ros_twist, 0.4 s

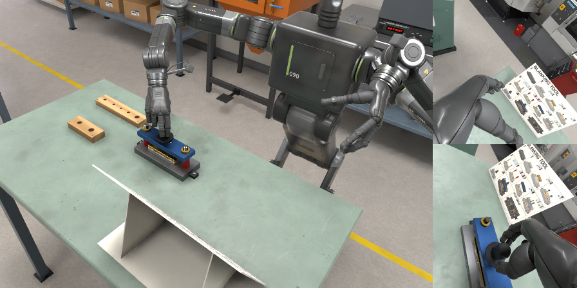R 453 -289 139, 0 0 -100, 71 71 0, 36, tips 15 22 125, 24 72 126, 6 73 126, -10 41 65, -22 39 59. L 404 214 370, 57 -68 -47, -55 -73 40, 96, tips 15 12 123, 21 -106 124, 4 -106 125, -13 -107 122, -28 -104 102. Base. Camera 1087 369 816, -63 -45 -63, -61 79 5

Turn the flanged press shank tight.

right_twist: {linear: {x: -0.001, y: 0.000, z: -0.001}, angular: {x: -0.01, y: 0.01, z: 1.74}}
right_gripper: {position: 0.036}
right_thumb: {thumb_x: 0.000, thumb_y: 0.000, thumb_z: 0.000}
right_index: {index_x: 0.000, index_y: 0.000, index_z: 0.000}
right_middle: {middle_x: 0.000, middle_y: 0.000, middle_z: 0.000}
right_ring: {ring_x: 0.000, ring_y: -0.002, ring_z: 0.002}
right_little: {little_x: 0.000, little_y: 0.000, little_z: 0.000}
left_twist: {linear: {x: 0.001, y: -0.001, z: 0.000}, angular: {x: 0.00, y: 0.00, z: 0.00}}
left_gripper: {position: 0.096}
left_thumb: {thumb_x: 0.000, thumb_y: 0.000, thumb_z: 0.000}
left_index: {index_x: 0.000, index_y: 0.000, index_z: 0.000}
left_middle: {middle_x: 0.000, middle_y: 0.000, middle_z: 0.000}
left_ring: {ring_x: 0.000, ring_y: 0.000, ring_z: 0.000}
left_little: {little_x: 0.000, little_y: 0.000, little_z: 0.000}
cmd_vel: {linear: {x: 0.000, y: 0.000}, angular: {z: 0.000}}
